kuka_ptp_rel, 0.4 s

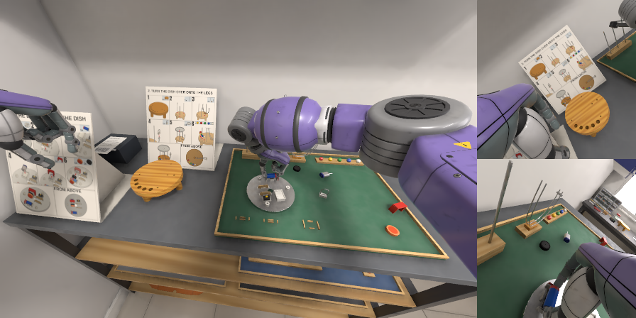R joints 123 13 -107 73 77 -105 143, 579 -116 44, 0 1 -100, 8 -100 -1, 19, tips 14 22 124, 15 68 125, 7 45 63, -10 43 55. L joints 130 89 -69 124 90 -82 28, 421 332 250, 1 0 -100, -99 15 -1, 16, tips 15 -25 124, 15 -69 126, 7 -44 74, -10 -40 66. Torso joints 387. Base. Head 0 39. Camera 185 0 427, 78 0 -63, 0 -100 0

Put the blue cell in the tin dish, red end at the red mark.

R: GRIP(27.0)
R: SET_thumb({thumb_x -0.2, thumb_y -5.4, thumb_z 0.3})
R: SET_index({index_x 0.0, index_y 6.5, index_z 0.1})
R: SET_middle({middle_x 0.0, middle_y -1.0, middle_z 5.1})
R: SET_ring({ring_x 0.0, ring_y -0.6, ring_z 4.4})
L: PTP_REL {A1 0.00, A2 0.05, A3 0.00, A4 0.01, A5 0.02, A6 0.01, A7 -0.03}
